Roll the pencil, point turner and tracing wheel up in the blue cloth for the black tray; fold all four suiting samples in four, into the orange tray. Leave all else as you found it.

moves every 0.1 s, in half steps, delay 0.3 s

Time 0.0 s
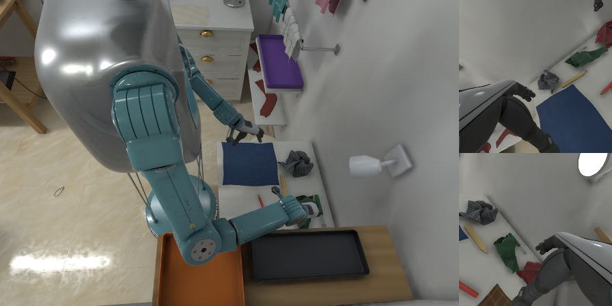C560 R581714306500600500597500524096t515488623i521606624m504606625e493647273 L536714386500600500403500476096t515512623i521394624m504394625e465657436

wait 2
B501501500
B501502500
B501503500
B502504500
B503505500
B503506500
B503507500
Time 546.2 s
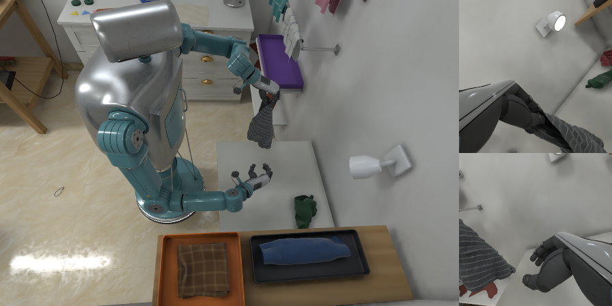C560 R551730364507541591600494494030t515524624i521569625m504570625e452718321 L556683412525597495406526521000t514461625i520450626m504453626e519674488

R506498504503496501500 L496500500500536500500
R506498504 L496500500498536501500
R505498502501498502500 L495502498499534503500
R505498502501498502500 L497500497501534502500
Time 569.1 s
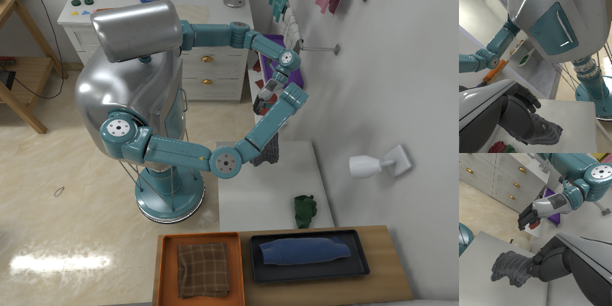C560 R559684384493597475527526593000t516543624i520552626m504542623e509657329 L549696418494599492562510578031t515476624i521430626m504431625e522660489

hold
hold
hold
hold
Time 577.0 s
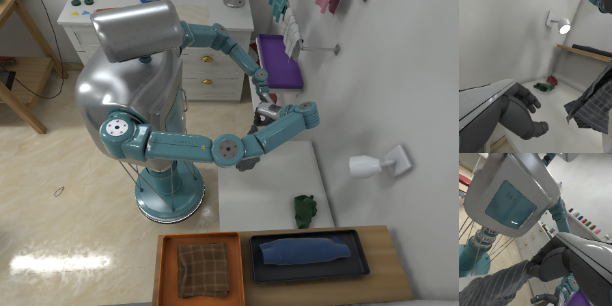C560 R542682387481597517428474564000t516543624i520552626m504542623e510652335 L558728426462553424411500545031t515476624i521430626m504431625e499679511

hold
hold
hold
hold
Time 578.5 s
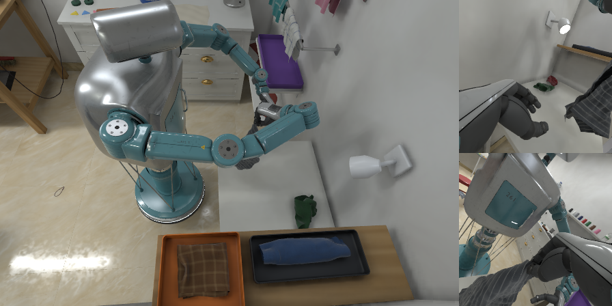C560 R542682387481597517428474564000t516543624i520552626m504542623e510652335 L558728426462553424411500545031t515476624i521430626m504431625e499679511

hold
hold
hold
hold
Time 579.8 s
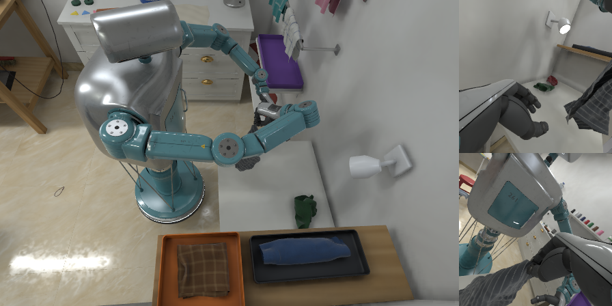C560 R542683387483598514423478560000t516543624i520552626m504542623e511650337 L558728426462553424411500545031t515476624i521430626m504431625e499679511

R500500500492480486500
R502500499494480485500e499470507
R500500500494480485500
R500500500494480485500e500472509
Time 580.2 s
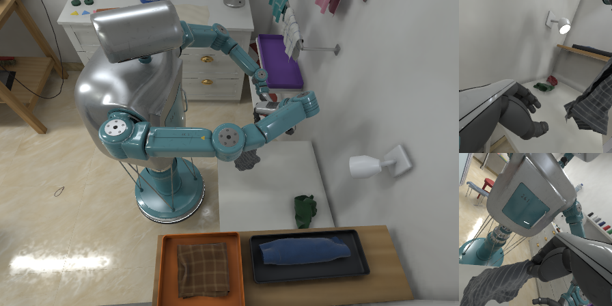C560 R543682387492599507413490549000t516543624i520552626m504542623e511645339 L558728426462553424411500545031t515476624i521430626m504431625e499679511

R501500502494480485500
R502500499492480486500
R502500499492480486500
R502500499494480485500
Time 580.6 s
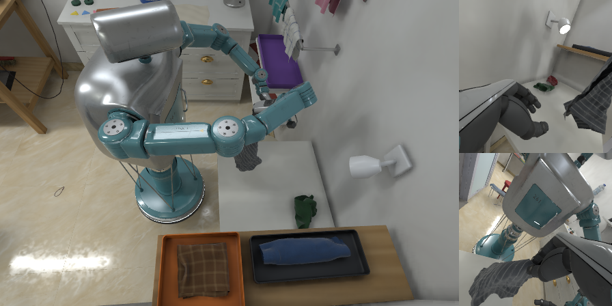C560 R543683387503600501406503534000t516543624i520552626m505542623e510639341 L558728426462553424411500545031t515476624i521430626m504431625e499678511

R499500498494480485500
R499500498495480485500
R501500497499478483500
R502500499502478484500
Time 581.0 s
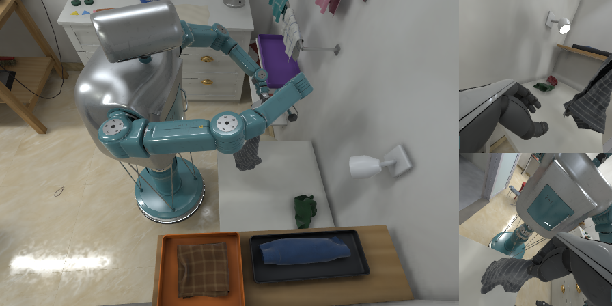C560 R544683386513599498403513521000t516543624i520552626m504542623e510637341 L558728426462553424411500545031t515476624i521430626m504431625e499679511

R499500498502480484500
R499500498501480482500e497484477
R501500497499478483500
R501498497500478485500
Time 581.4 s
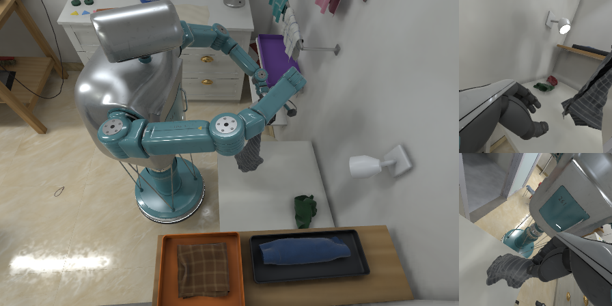C560 R544683386525597501403525506000t516543624i520552626m504542623e510635338 L558728426462553424411500545031t515476624i521430626m504431625e499678511

R500500500502480484500
R501500497502480484500
R501500497502478484500
R501500497501478482500
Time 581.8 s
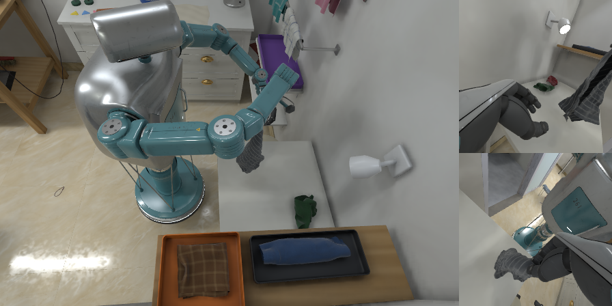C560 R545682386536593506407536491000t516543624i520552626m504543623e509632334 L558728426462553424411500545031t515476624i521430626m504431625e499678511

R501500497500480485500
R501500497501486488500
R502500499502490490500
R500500500501492493500
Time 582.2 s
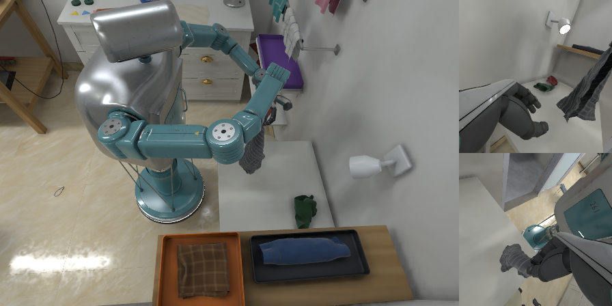C560 R546682386545588513415547478000t516543624i520552626m504543623e508631329 L558728426462553424411500545031t515476624i521430626m504431625e499678511

R500500500501494493500
hold
R500500500502498499500
hold
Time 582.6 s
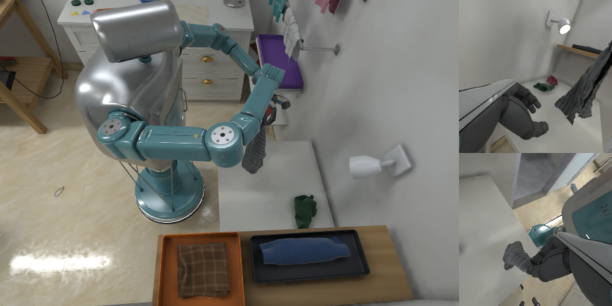C560 R546682386550585517419553473000t516543624i520552626m504543623e508631327 L558728426462553424411500545031t515476624i521430626m504431625e499678511

hold
hold
hold
hold
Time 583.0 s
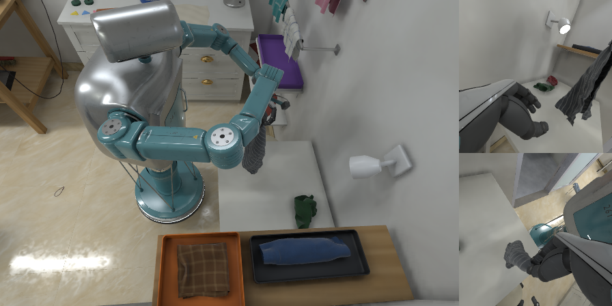C560 R546682386550585518420553473000t516543624i520552626m504543623e508631326 L558728426462553424411500545031t515476624i521430626m504431625e499678511

hold
hold
hold
hold
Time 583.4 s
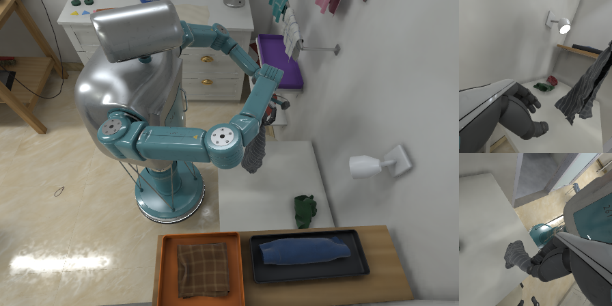C560 R546682386550585518420553473000t516543624i520552626m504543623e508631326 L558728426462553424411500545031t515476624i521430626m504431625e499678511

hold
hold
hold
hold
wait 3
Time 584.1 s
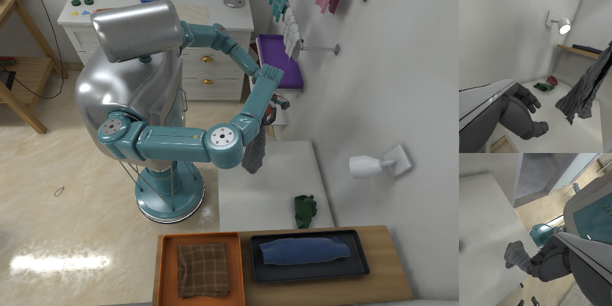C560 R546682386550585518420553473000t516543624i520552626m504543623e508631326 L558728426462553424411500545031t515476624i521430626m504431625e499678511

hold
hold
hold
hold
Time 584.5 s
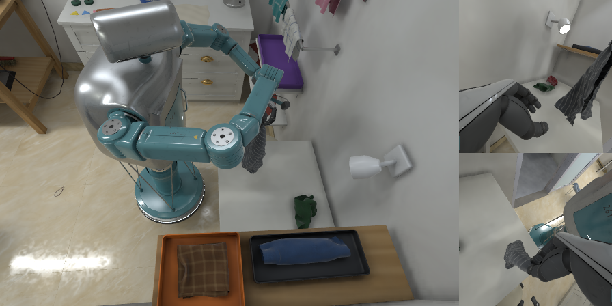C560 R546682386550585518420553473000t516543624i520552626m504543623e508631326 L558728426462553424411500545031t515476624i521430626m504431625e499678511

hold
hold
hold
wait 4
L483498490496498502500t500498501i500504500m500503500
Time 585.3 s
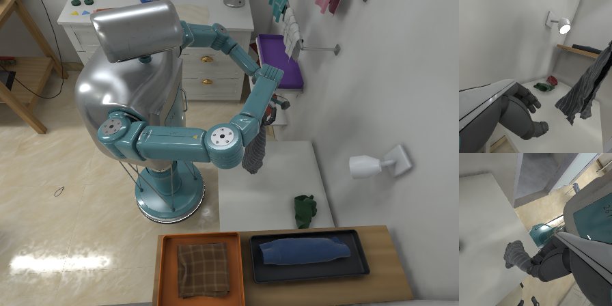C560 R546682386550585518420553473000t516543624i520552626m504543623e508631326 L558728426462553424411500545031t515476624i521430626m504431625e499678511

L468498481493498503500t500499500i500502499m500501499
L459496477491498504500t501493499i500506499m500503499e474518509
L460496478489498505500t500499500i500501500m500501500e471522508
L458498479489498505500t500493499i500504499m500502500e474518509
Re498492501 L460498478489498505500t499500500i500500501e477514508
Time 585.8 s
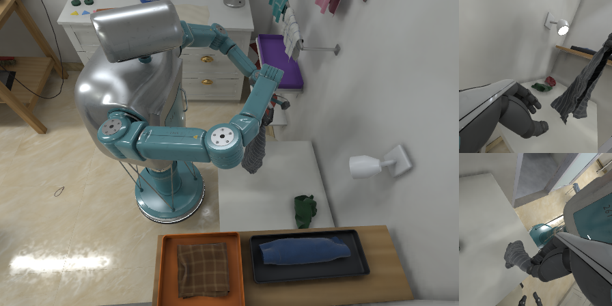C560 R546682386550585518420553473000t516543624i520552626m504543623e508631326 L552728423462549422410500544026t515474624i521434625m504433625e496680512

L460496478491496504500t500496500i500503500e476516506
L459498477492498506500t501492498i499506499m500503499e476520504
L467502475t500502501i500499500m500500501
L477504473496500502500m500500501
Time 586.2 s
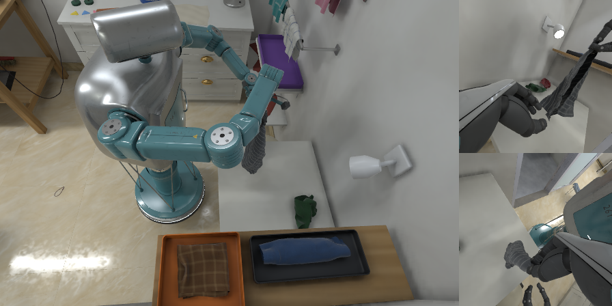C560 R546682386550585518420553473000t516543624i520552626m504543623e508630326 L544727418462542417409501542020t515470624i521436626m504434625e491684514

L482506473t499506501
L480508474
L480506474
L482506475
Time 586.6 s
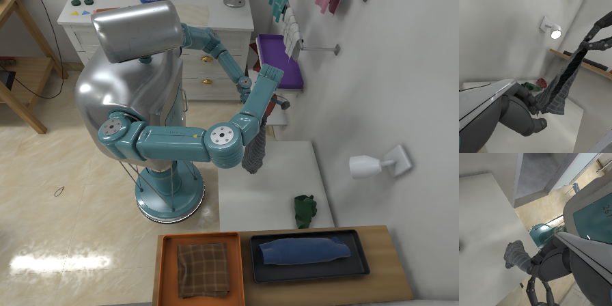C560 R546682386550585518420553473000t516543624i520552626m504543623e508630326 L538727413462539416409500541021t515471625i521435625m504435626e489687513

L489504481
L498502486
L504500489
L504502489
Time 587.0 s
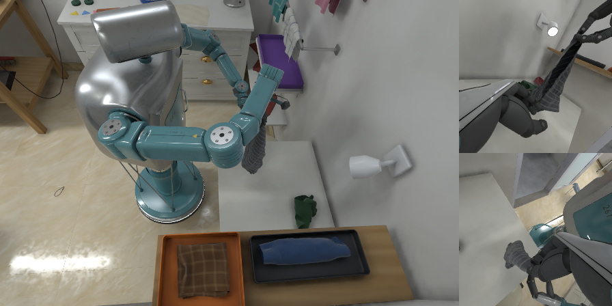C560 R546682386550585518420553473000t516543624i520552626m504543623e508630326 L534729408462539416409500541022t515472624i521435625m504435626e489688512

L508502492
L511500495
L514498498
L516498497
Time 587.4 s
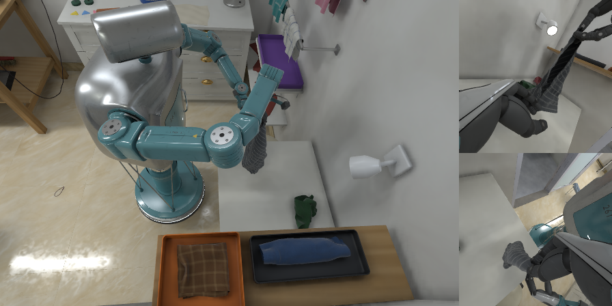C560 R546682386550585518420553473000t516543624i520552626m504543623e508630326 L535729406462539416409500541022t515472624i521435625m504435626e491689510

L516500497
L516500497
L514500498
L514500498
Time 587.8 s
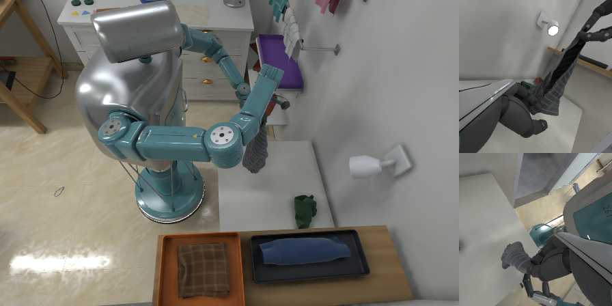C560 R546682386550585518420553473000t516543624i520552626m504543623e508630326 L539729405462539416409500541022t515472624i521435625m504435626e493689509

hold
L504498498
hold
L500500500
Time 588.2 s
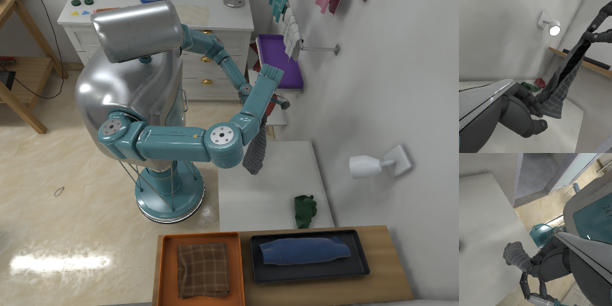C560 R546682386550585518420553473000t516543624i520552626m504543623e508630326 L541729405462539416409500542022t515472624i521435625m504435626e494690507

hold
hold
hold
L500502500
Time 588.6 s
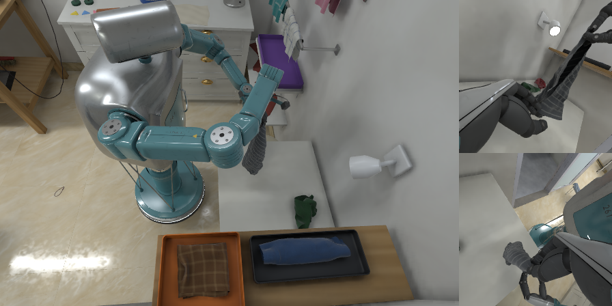C560 R546682386550585518420553473000t516543624i520552626m504543623e508630326 L541729404462539416409500541022t515472624i521435625m504435626e494689507

hold
hold
hold
hold
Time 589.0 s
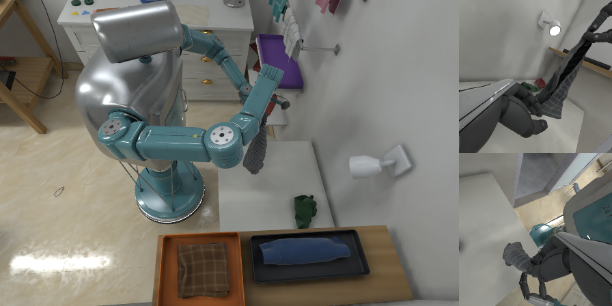C560 R546682386550585518420553473000t516543624i520552626m504543623e508630326 L541729404462539416409500541022t515472624i521435625m504435626e494690507

hold
hold
hold
hold
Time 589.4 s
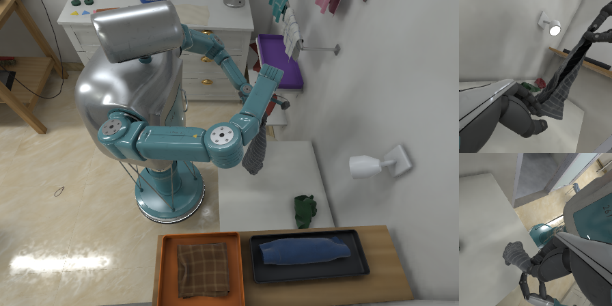C560 R546682386550585518420553473000t516543624i520552626m504543623e508630326 L541729404462539416409500541022t515472624i521435625m504435626e494690507

hold
hold
hold
hold
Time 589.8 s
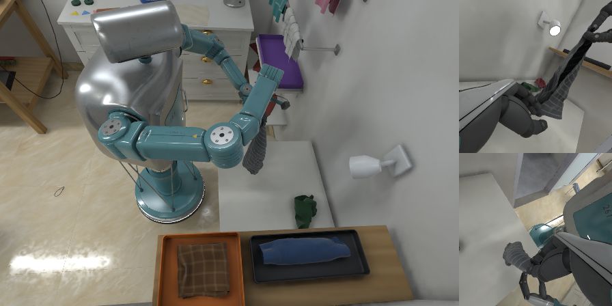C560 R546682386550585518420553473000t516543624i520552626m504543623e508630326 L541729404462539416409500541022t515472624i521435625m504435626e494690507

hold
L503498503
L507496506
L511496506
L511496506
L510498502
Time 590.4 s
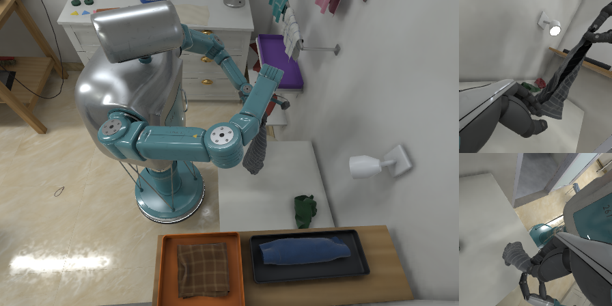C560 R546682386550585518420553473000t516543624i520552626m504543623e508630326 L542728405462539416409500541022t515472624i521435625m504435626e494689507

L508498499
L507498497
L505498498
hold
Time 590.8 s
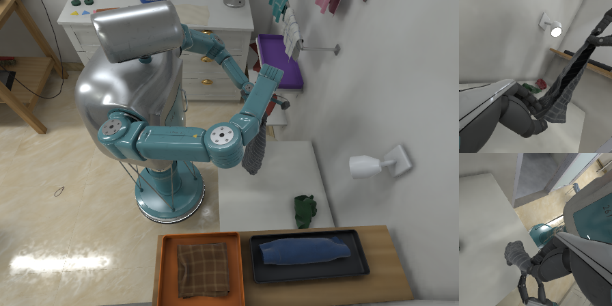C560 R546682386550585518420553473000t516543624i520552626m504543623e508630326 L544728405462539416409500541022t515472624i521435625m504435626e495689507

hold
hold
L499500498
L494500496
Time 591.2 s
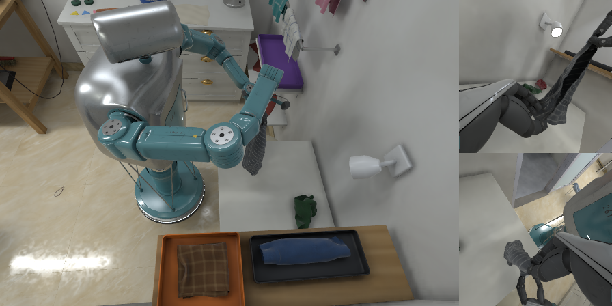C560 R546682386550585518420553473000t516543624i520552626m504543623e508630326 L545727405462539416409500541022t515472624i521435625m504435626e495689507

L488498492
L485498491
L485498491
L486500489
L490502487
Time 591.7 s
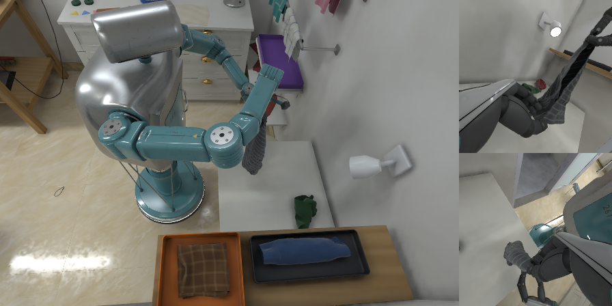C560 R546682386550585518420553473000t516543624i520552626m504543623e508630326 L543727404462539416409500541022t515472624i521435625m504435626e495689507

L492500486
L492500486
L491502489
L492502492
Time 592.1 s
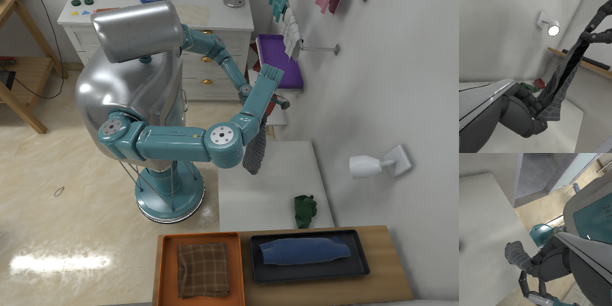C560 R546682386550585518420553473000t516543624i520552626m504543623e508630326 L541727401462539416409500541022t515472624i521435625m504435626e495689507

L493500494
L491500495
L491502495
L491502495
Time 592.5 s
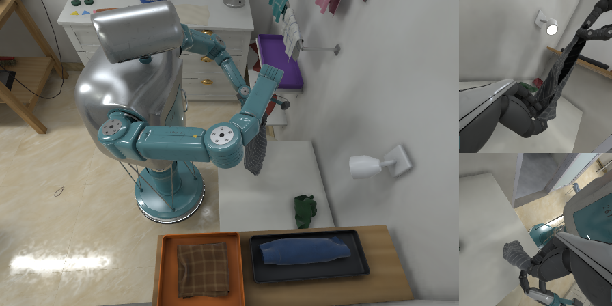C560 R546682386550585518420553473000t516543624i520552626m504543623e508630326 L539727399462539416409500541022t515472624i521435625m504435626e496689506

L490502493
L492502492
L492502492
L493500494
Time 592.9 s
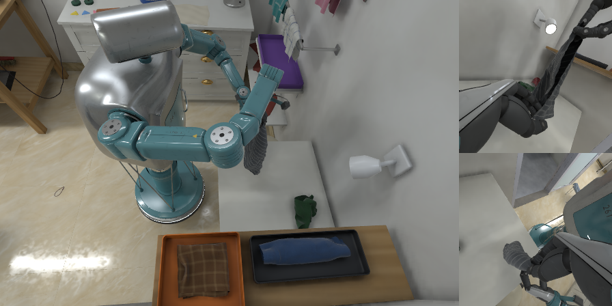C560 R546682386550585518420553473000t516543624i520552626m504543623e508630326 L537728398462539416409500541022t515472624i521435625m504435626e496689506

L493500494
L496500495
hold
hold
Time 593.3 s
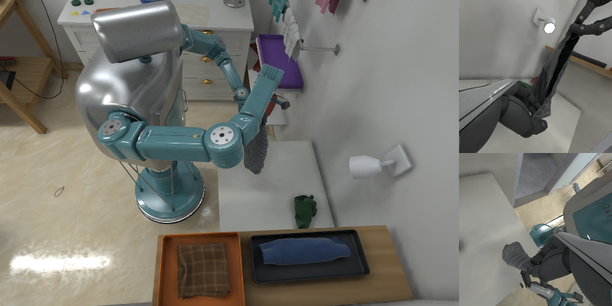C560 R546682386550585518420553473000t516543624i520552626m504543623e508630326 L535728397462539416409500541022t515472624i521435625m504435626e496689506

hold
hold
hold
hold
hold
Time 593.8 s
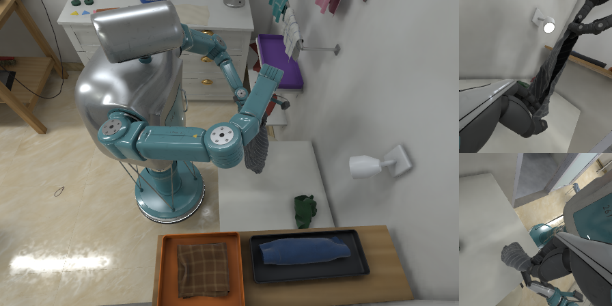C560 R546682386550585518420553473000t516543624i520552626m504543623e508630326 L535728396462539416409500541022t515472624i521435625m504435626e496689506

hold
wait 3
L499504492
L497508484
L497508479
